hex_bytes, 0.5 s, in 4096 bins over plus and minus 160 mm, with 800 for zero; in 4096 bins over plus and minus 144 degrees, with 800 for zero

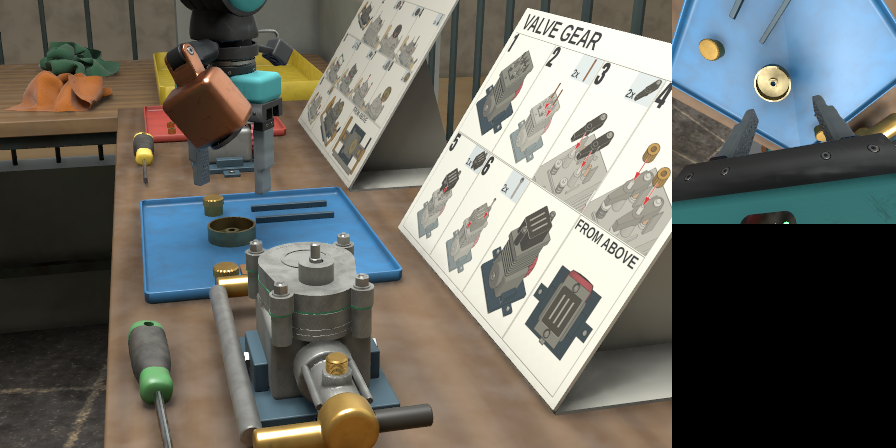R -118 287 933, 0 100 -1, 91 -1 -42, 70. Camera 373, 0 35 94, 100 0 0

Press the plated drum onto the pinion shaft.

8527BE87B8008008005C8
